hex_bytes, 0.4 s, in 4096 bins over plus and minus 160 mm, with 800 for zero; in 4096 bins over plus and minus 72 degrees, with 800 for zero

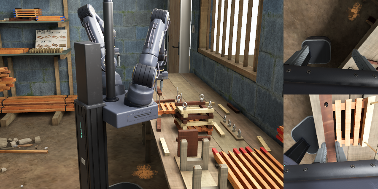R 106 507 1945, 0 100 0, 100 0 8, 21. L -226 389 2223, 1 100 0, 88 -1 48, 110. Base. Camera 670, 0 27 96, 100 1 0

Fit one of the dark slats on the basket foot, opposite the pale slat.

803804B42800800800FFF800800800800800800000800800800
